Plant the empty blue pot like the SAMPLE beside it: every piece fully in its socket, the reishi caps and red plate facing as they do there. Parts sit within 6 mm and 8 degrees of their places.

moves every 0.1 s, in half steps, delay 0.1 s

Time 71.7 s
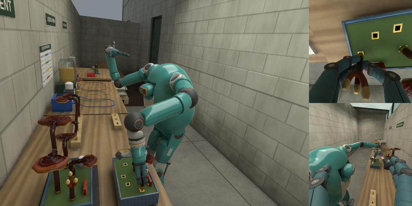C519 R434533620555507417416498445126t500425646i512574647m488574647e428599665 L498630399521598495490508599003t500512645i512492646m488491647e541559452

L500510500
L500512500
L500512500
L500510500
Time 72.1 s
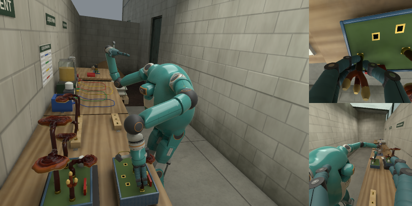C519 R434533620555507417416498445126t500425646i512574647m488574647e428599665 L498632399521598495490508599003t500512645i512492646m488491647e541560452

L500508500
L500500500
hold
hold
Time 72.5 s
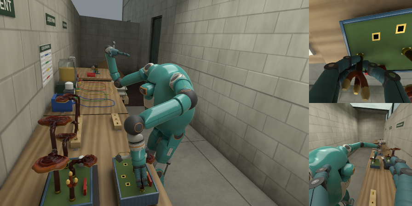C519 R434533620555507417416498445126t500425646i512574647m488574647e428599665 L498632399521598495490508599003t500512645i512492646m488491647e541560452

hold
Li500507498
hold
Lt500491496i500506498m500509496
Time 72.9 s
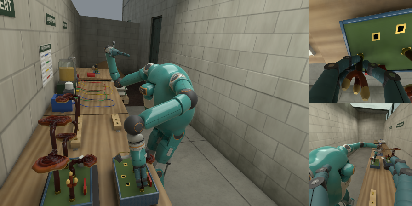C519 R434533620555507417416498445126t500425646i512574647m488574647e428599665 L498632399521598495490508599003t500512645i512492646m488491647e541560452

Lt500496499i500503499m500504499
L500502500t500501500i500499500m500499500
Lt500502500i500498500m500498500
Lt500503500i500497500m500497500
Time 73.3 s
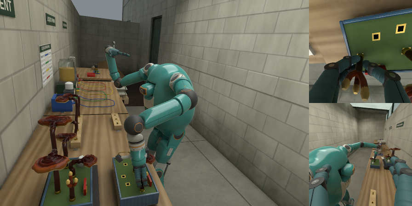C519 R434533620555507417416498445126t500425646i512574647m488574647e428599665 L498632399521598494490508599006t500513645i512491647m488489647e541560452

Lt500504500i500496500m500497500
Lt500510500i500488500m500489499
Lt500513500i500484500m500485499
Lt500510500m500488500
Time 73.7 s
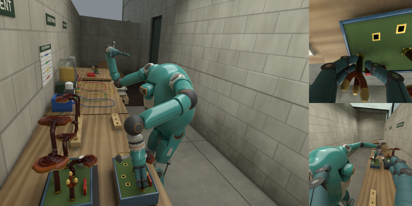C519 R434533620555507417416498445126t500425646i512574647m488574647e428599665 L498632399521598495490508599020t500520645i512484646m488483647e541560452

hold
hold
Lm500499500
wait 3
L500498500
L500496500
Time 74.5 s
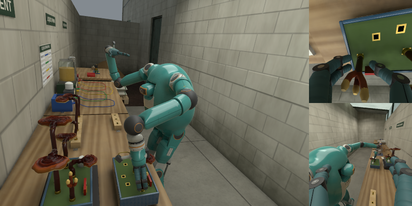C519 R434533620555507417416498445126t500425646i512574647m488574647e428599665 L498632399521598495490508599038t500528645i512473647m488473647e541560452

L497490501
L493482501
L484476496500498500500
L470474488500496500500
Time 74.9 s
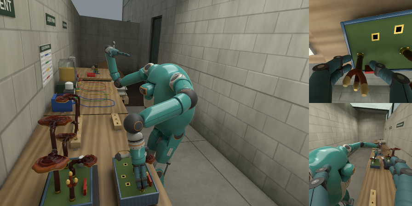C519 R434533620555507417416498445126t500425646i512574647m488574647e428599665 L498630399521598494490508599038t500528645i512473647m488473647e541559452

L456466484497488501500
L445458487495478502500
L443454495491470504500
L445454503490466506500
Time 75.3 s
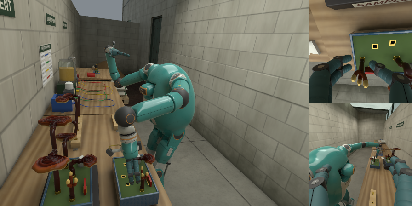C519 R434533620555507417416498445126t500425646i512574647m488574647e428599665 L489622396520598495480509598038t500528645i512473647m488473647e529560453

L449454508489466507500
L451456514489466512500
L453458522489466512500
L457458527489468512500
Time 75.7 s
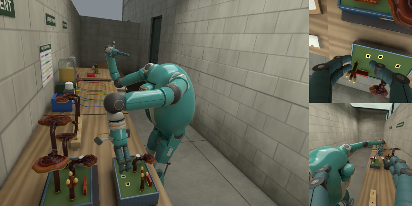C519 R434533620555507417416498445126t500425646i512574647m488574647e428599665 L477612398516598491455515588038t500528645i512473647m488473647e522556455

L462460531489468515500
L464462535490468517500
L465464538492468518500
L466464540492468518500
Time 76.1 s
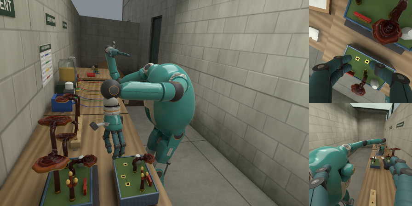C519 R434533620555507417416498445126t500425646i512574647m488574647e428599665 L468604404509599486434516573038t500528645i512473647m488473647e525553454

L468466544494468519500
L472468546495468520500
L472470549497468521500
L474472550498468520500
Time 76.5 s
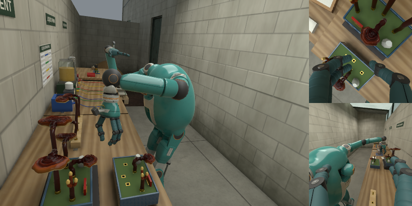C519 R434533620555507417416498445126t500425646i512574647m488574647e428599665 L460596414498598481416509554038t500528645i512473647m488473647e530550454

L474474550500470521500
L476474551500470521500
L477476553503468520500
L477476556504468521500
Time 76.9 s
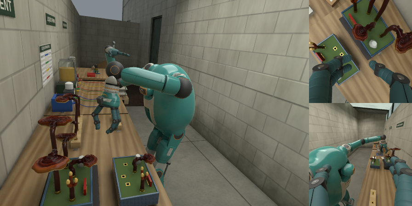C519 R434533620555507417416498445126t500425646i512574647m488574647e428599665 L454590425488597477405496532038t500528645i512473646m488473647e533548453

L477478556505468519500
L479480557508468518500
L478482559508470518500
L478482559511470518500
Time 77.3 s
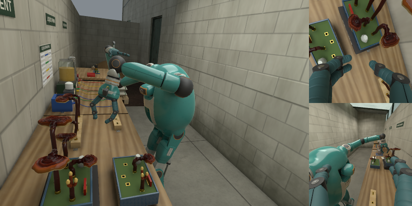C519 R434533620555507417416498445126t500425646i512574647m488574647e428599665 L449585437480595477402481508038t500528645i512473647m488473647e534547453

L480484560514468515500
L481486558516468512500
L480488560517470510500
L480490560517470510500
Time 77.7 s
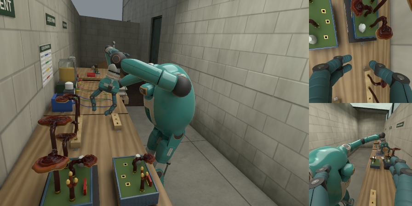C519 R434533620555507417416498445126t500425646i512574647m488574647e428599665 L444581450474594480406471483038t500528645i512473646m488473647e531547454

L480494560517470510500
L480496560518470508500e474498506
L478498559518470505500e471498507
L478498559518470505500
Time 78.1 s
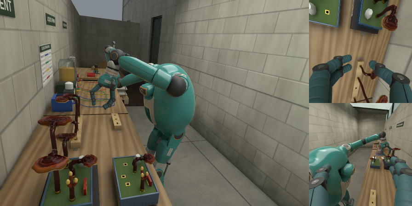C519 R434533620555507417416498445126t500425646i512574647m488574647e428599665 L440579464471595486415468458038t500528645i512473647m488473647e526547455

L477504561518470505500
L478504559518468505500
L476510558518468505500
L473514556518468505500
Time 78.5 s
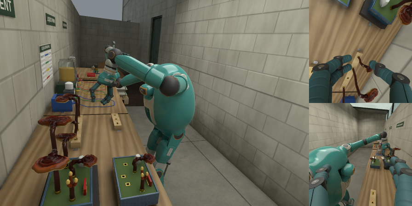C519 R434533620555507417416498445126t500425646i512574647m488574647e428599665 L435580477471595491429472435038t500528645i512473647m488473647e518548456

L471520555516468504500
L469524551517470503500
L467530546517470503500
L466538540515468502500
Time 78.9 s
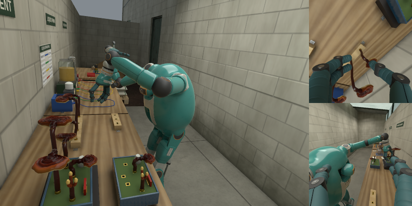C519 R434533620555507417416498445126t500425646i512574647m488574647e428599665 L428584489469595495448479417038t500528645i512473647m488473647e510551459

L462544531515466502500
L460548521513466501500
L462552511512468502500
L460554502512468502500
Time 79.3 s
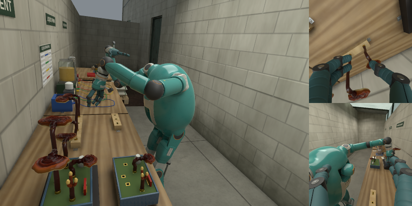C519 R434533620555507417416498445126t500425646i512574647m488574647e428599665 L420593496470595498471488405038t500528645i512473647m488473647e502557463

L459556491513466501500
L460558482512468500500
L463556477509474500500
L465552473506482501500
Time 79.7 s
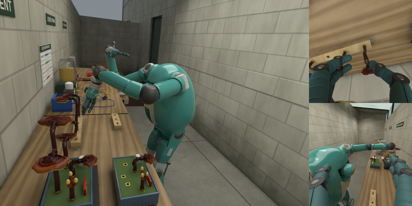C519 R434533620555507417416498445126t500425646i512574647m488574647e428599665 L411606495470595499495497400038t500528645i512473647m488473647e497564466

L473542475
L482530483499498502500
L492514491
L497506498
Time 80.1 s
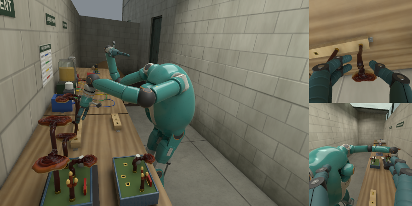C519 R434533620555507417416498445126t500425646i512574647m488574647e428599665 L405615490469595499504500400038t500528645i512473646m488473647e494568468

L500500500
R500500500
Lt500499500i500501500m500502500
L495512502t500495500i500505500m500505500
L489528503m500505500
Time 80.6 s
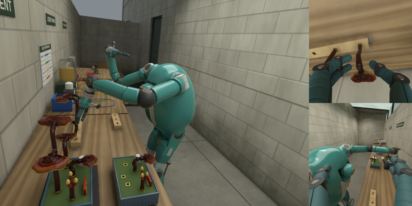C519 R434533620555507417416498445126t500425646i512574647m488574647e428599665 L405616490469595499504500400037t500528645i512473647m488473647e494569468

L487538502t500495500i500505500m500505500
L486536501t500496500i500505500m500505500
L488530500t500496500i500505500m500505500
L493520501t500496500i500505500m500505500
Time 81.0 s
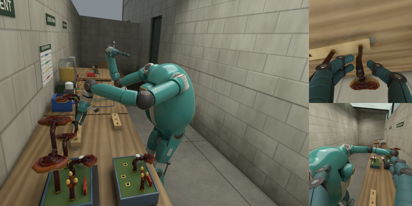C519 R434533620555507417416498445126t500425646i512574647m488574647e428599665 L402623490469595499504500400026t500522645i512479646m488479647e492572470

L497512501t500496500i500505500m500505500
Lt500496500i500505500m500505500
L500500500t500496500i500505500m500505500
Lt500496500i500505500m500505500
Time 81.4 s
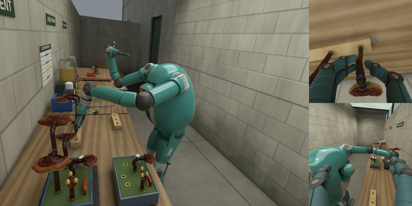C519 R434532620555507417416498445126t500425646i512574647m488574647e428599665 L401626490469595499504500400015t500517645i512485647m488485647e492573471

Lt500496500i500505500m500506500
Lt500501500i500505500m500501499
Lt500497499i500502499m500503498
Lt500492497i500504498m500506497
Lt500488495i500506497m500509497
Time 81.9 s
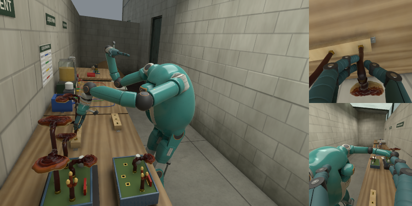C519 R434533620555507417416498445126t500425646i512574647m488574647e428599665 L401626490469595499504500400010t500515646i512489647m488488647e492573471

Lm500508497
Li500507497m500509497
L500492500
L500478500t500490496m500510496
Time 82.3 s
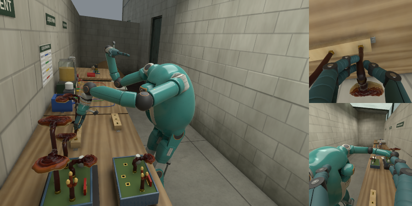C519 R434533620555507417416498445126t500425646i512574647m488574647e428599665 L401626490469595499504500400007t500513645i512490646m488488647e492573471

L500458500
L501444498
L508432493500510500500t500489495
L517426487501522498500m500510496
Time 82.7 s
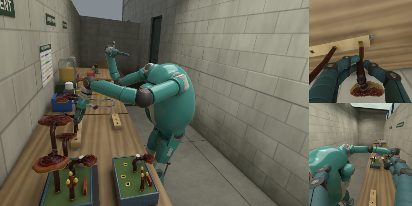C519 R434532620555507417416498445126t500425646i512574647m488574647e428599665 L401616490469595499503500400007t500513645i512490646m488488647e491569470

L528432475501530498500
L540448463500534500500
L548464456500536500500
L554478453501536498500
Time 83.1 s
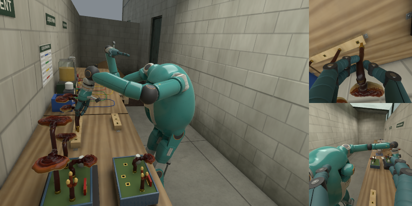C519 R434533620555507417416498445126t500425646i512574647m488574647e428599665 L409602484470595507480500402007t500513645i512490646m488488647e497563466

L557488452501536498500
L558496450500536500500
L560502451500536500500
L560504451501538498500
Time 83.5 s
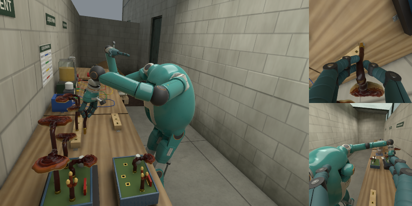C519 R434533620555507417416498445126t500425646i512574647m488574647e428599665 L421600473473595515454501411007t500513645i512490646m488488647e509561459

L559506453499538497500
L559506453499536497500
L561508454501536498500
L560508456500536500500
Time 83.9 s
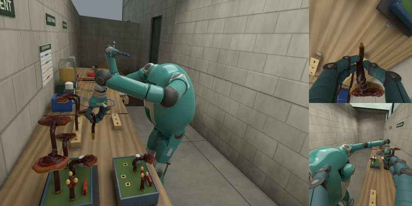C519 R434533620555507417416498445126t500425646i512574647m488574647e428599665 L435601463479595522431502428007t500513645i512490646m488488647e519561455

L561510457498536499500
L561510457499538497500
L563510458501538498500
L562510459501536498500
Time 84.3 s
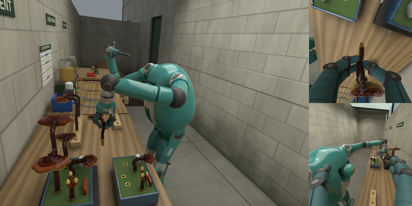C519 R434533620555507417416498445126t500425646i512574647m488574647e428599665 L449604453487595527413502450007t500513645i512490646m488488647e528560453

L562510459498536499500
L562510459498536499500
L563510462499536497500
L562510464501536498500
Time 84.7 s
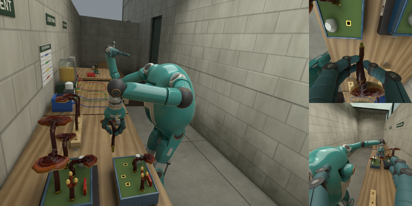C519 R434532620555507417416498445126t500425646i512574647m488574647e428599665 L463606445495595530403503475007t500513645i512490646m488488647e535559452

L555508467500532500500
L552508469498524499500
L541510477499514497500
L527510485500506500500
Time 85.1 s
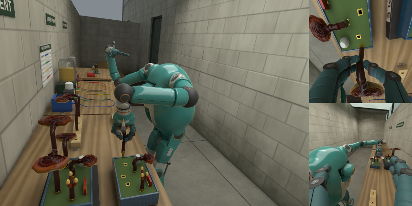C519 R434532620555507417416498445126t500425646i512574647m488574647e428599665 L475608438502595530400503496007t500513645i512490646m488488647e541558452

L516508493500502500500
hold
hold
hold
L499502497502502501500
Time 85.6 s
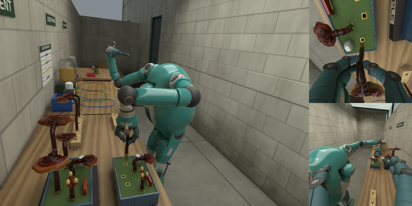C519 R434533620555507417416498445126t500425646i512574647m488574647e428599665 L478609436502595530400503498007t500513645i512490646m488488647e544557452

L500504491503504502500
L501504489503504502500
L500504491504502500500
L499506493504502500500
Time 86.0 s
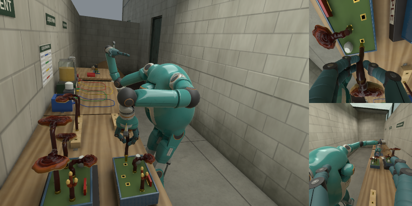C519 R434533620555507417416498445126t500425646i512574647m488574647e428599665 L478610435502595532400502500007t500513645i512490646m488488647e543558452

L499508493503502502500
L499506493
L500506496
L499508497
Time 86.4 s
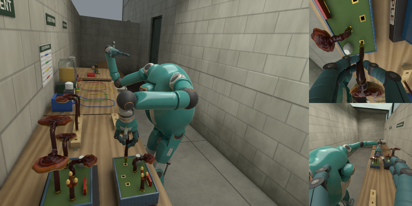C519 R434533620555507417416498445126t500425646i512574647m488574647e428599665 L478611433502594535400501501007t500513645i512490646m488488647e542559452

L500510500
L500510500
L500508500
L500508500
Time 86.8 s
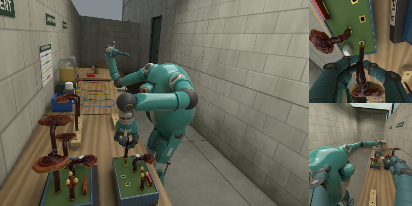C519 R434533620555507417416498445126t500425646i512574647m488574647e428599665 L478613433502594534400501501007t500513645i512490646m488488647e541560452

L500508500
L500508500
L500510500
L500510500
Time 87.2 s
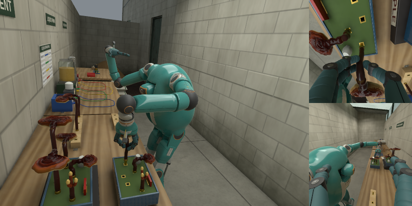C519 R434533620555507417416498445126t500425646i512574647m488574647e428599665 L478615433502594534400502501007t500513645i512490646m488488647e541561452

L500510500
L500510500
L500512500
L500512500
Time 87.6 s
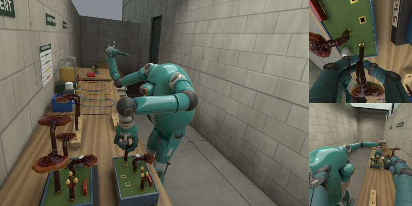C519 R434533620555507417416498445126t500425646i512574647m488574647e428599665 L478618433502594534400501501007t500513645i512490646m488488647e542562452

L500512500
L500510500
L500510500
L500510500
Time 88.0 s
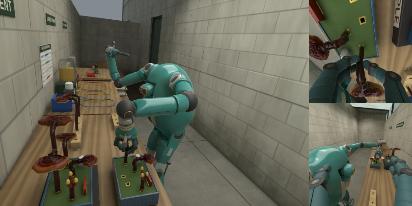C519 R434533620555507417416498445126t500425646i512574647m488574647e428599665 L478620433502594534400502501007t500513645i512490646m488488647e541563452

L500510500
hold
L500500500t500490496m500511496
hold
hold
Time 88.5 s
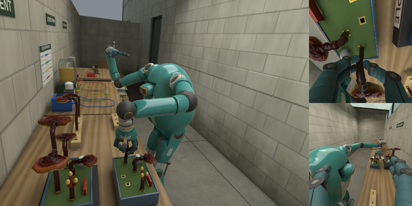C519 R434533621555507417416498445126t500425646i512574647m488574647e428599665 L478621433502594534400502501006t500513644i512490646m488488647e541563452

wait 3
Lt500493498i500504499m500508497
Lt500498500i500501500m500502500
L500502500t500501500i500499500m500499500
Lt500502500i500498500m500498500
Lt500503499i500496499m500497499
